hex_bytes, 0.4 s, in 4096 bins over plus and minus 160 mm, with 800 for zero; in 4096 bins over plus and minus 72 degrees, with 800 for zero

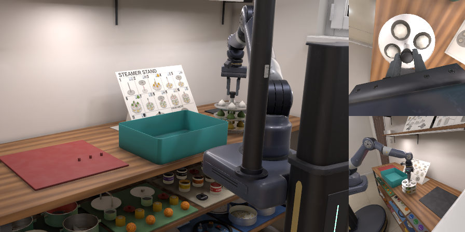R 275 361 1809, 0 100 0, -98 0 22, 28. Base. Camera 543, 1 26 97, 100 -3 0

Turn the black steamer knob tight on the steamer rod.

8018057FE7FE7FDC7CFFF800800800
